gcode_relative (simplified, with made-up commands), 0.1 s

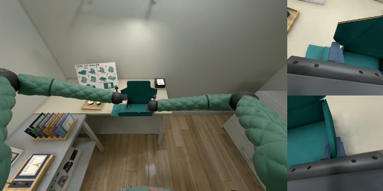R 751 -71 823, 58 0 -82, 1 -100 0, 9. L 796 194 924, 74 2 -67, 3 -100 1, 0. Base. Head 0 42. Camera 147 3 1543, 74 0 -68, 0 -100 0

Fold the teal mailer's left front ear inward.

T1 G91 G1 X0.1 Y-0.4 Z-0.1 A0.0 B0.0 C0.0 S4.4
T2 G91 G1 X8.9 Y-0.7 Z-0.2 A0.3 B-0.4 C-0.1 S0.3
M100 (base) -0.1 0.1 0.1
